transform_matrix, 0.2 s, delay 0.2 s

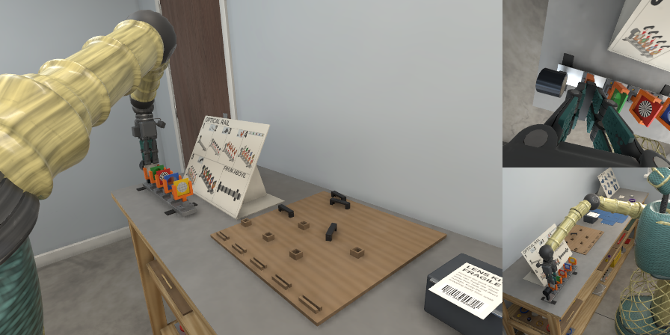R 783 323 991, -5 1 -100, -40 -92 1, 13. Base. Camera -7 -617 1284, 81 50 -30, 50 -86 -8
matrix: 0.915 -0.401 -0.046 0.783 -0.401 -0.916 0.013 0.323 -0.047 0.006 -0.999 0.991; gripper: 0.013
base: 0.000 0.000 0.000

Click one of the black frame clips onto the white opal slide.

matrix: 0.916 -0.401 -0.011 0.783 -0.401 -0.916 -0.003 0.323 -0.009 0.007 -1.000 0.987; gripper: 0.000
